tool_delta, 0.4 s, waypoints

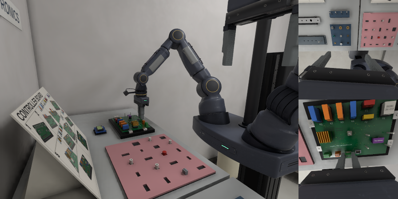R -46 294 883, 0 100 0, -45 0 90, 19. L 198 -11 310, 0 100 0, -35 0 94, 110. Base. Camera 347, 0 21 98, 100 -1 0

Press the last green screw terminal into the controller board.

R501501509500500500481 L500499500500500500500 B500500500
